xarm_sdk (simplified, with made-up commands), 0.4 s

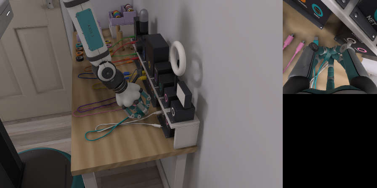R 626 -173 46, 53 1 -85, -23 -96 -16, 15, tips 0 -15 143, 11 -4 141, 8 11 142, -7 17 144, -15 -10 144. Base. Camera 470 -896 682, 16 78 -60, 98 -22 -2
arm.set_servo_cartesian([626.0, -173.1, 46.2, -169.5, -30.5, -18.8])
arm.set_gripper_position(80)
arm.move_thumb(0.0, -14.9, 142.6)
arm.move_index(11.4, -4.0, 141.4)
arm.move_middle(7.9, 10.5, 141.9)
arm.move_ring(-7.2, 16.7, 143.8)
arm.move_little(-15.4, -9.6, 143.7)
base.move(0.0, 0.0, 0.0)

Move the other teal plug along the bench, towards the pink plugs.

arm.set_servo_cartesian([633.0, -166.4, 22.6, -169.5, -30.4, -16.3])
arm.set_gripper_position(1)
arm.move_thumb(0.0, -14.9, 142.9)
arm.move_index(10.2, -3.3, 141.3)
arm.move_middle(6.4, 9.1, 141.2)
arm.move_ring(-6.0, 10.2, 141.8)
arm.move_little(-10.3, -3.4, 140.9)
base.move(0.1, 0.0, 0.0)
